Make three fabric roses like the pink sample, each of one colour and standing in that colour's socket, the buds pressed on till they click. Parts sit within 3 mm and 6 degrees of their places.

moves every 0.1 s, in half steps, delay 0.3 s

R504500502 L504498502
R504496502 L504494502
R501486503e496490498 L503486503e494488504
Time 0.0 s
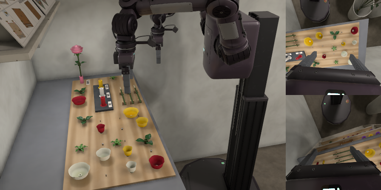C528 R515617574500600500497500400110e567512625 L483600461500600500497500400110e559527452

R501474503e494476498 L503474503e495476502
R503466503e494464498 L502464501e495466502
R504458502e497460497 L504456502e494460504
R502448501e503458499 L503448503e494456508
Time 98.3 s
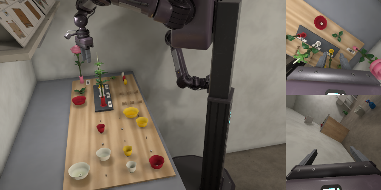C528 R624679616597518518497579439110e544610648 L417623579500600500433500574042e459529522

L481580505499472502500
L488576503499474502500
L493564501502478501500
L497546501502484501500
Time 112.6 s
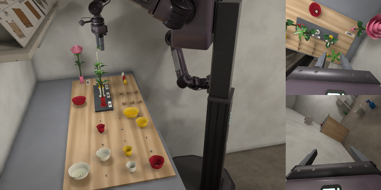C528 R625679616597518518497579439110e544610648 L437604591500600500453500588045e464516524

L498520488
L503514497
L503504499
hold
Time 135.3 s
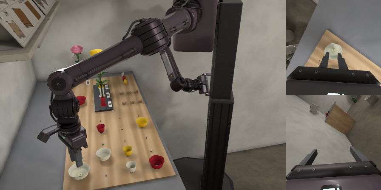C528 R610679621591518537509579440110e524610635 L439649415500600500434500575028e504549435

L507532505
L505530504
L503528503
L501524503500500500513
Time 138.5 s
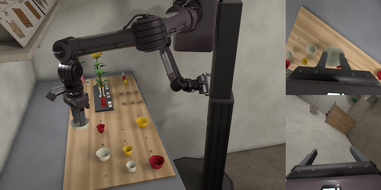C528 R610679620591518537509579440110e524610635 L434633459500600500434500575039e502546437

L494450600e453448543
L494450600e456450547
L496452601e457454551
L498452601e459452556
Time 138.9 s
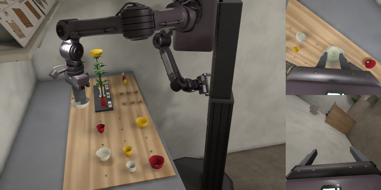C528 R610679621591518537509579440110e524610635 L432621484500600500434500575039e493537444

L498452601e461452562
L499454604e465450568
L504456604e469454572
L506458605e474452576
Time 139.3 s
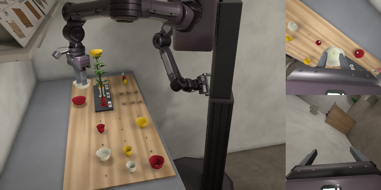C528 R610679621591518537509579440110e524610635 L430612503500600500434500575039e484527455

L510460604e476460577
L513462603e479470576
L519468604e487468577
L528474603e491472577
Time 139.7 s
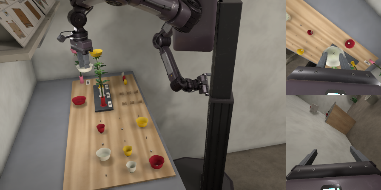C528 R610679621591518537509579440110e524610635 L431603526500600500434500575039e478516471

L538482601e489486571
L544490597e489496567
L540500584e489500561
L535508567
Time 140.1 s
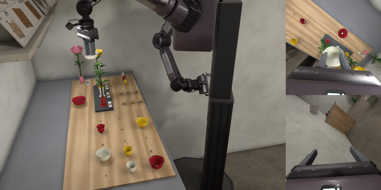C528 R610679621591518537509579439110e524610635 L436598548500600500434500575039e476511487

L520516539
L509520515
L504514502
hold
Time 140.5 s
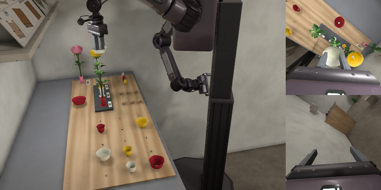C528 R610679621591518537509579439110e524610635 L443600564500600499434501575039e474511498

hold
hold
hold
hold
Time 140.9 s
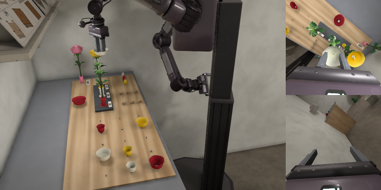C528 R610679621591518537509579439110e524610635 L443602564500600500434500575039e473512498

L502500496
L501500494
hold
hold
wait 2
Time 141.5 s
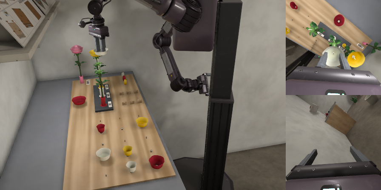C528 R610679621591518537509579439110e524610635 L443602563500600500434500575039e473513498

L499500497
L494500493
L493500491
L493498491
L492498492
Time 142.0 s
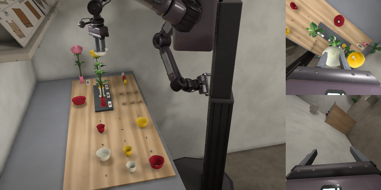C528 R610679621591518537509579439110e524610635 L442602563500600500434500575039e473513497

L492500492
L494500493
L494498493
L493498491
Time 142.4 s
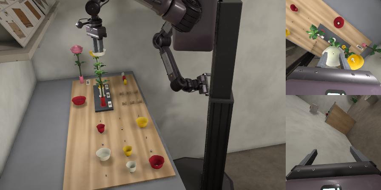C528 R610679621591518537509579439110e524610635 L439602561500600500434500575039e473513497

L496502494
L499506497
L503510499
L503510499
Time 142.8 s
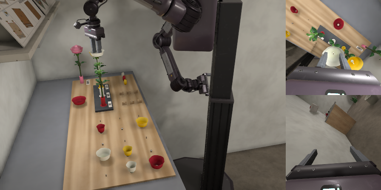C528 R610679621591518537509579439110e524610635 L438602560500600500434500575039e473513496

L503510499
L503508499
L503508499
L503508499
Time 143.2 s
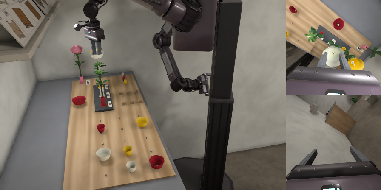C528 R610679621591518537509579439110e524610635 L438605560500600500434500575039e472514496

L503508499
L503508499
L503510499
L503510499
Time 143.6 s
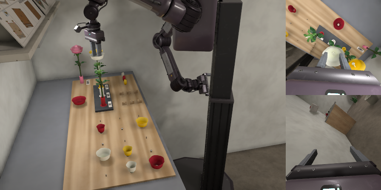C528 R610679621591518537509579439110e524610635 L438607560500600500434500575039e472515497

L503508499
L503508499
hold
hold
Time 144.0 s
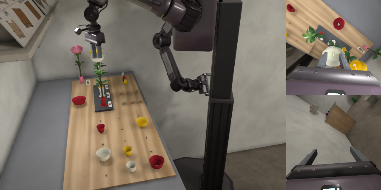C528 R610679621591518537509579439110e524610635 L438609560500600500434500575039e471517497

hold
L503498499500500500490
hold
hold
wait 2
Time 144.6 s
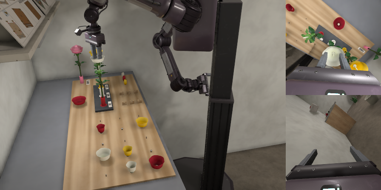C528 R610679621591518537509579439110e524610635 L438610560500600500434500575039e471517497

hold
L503496499
L503484499
L501472498
L498466495
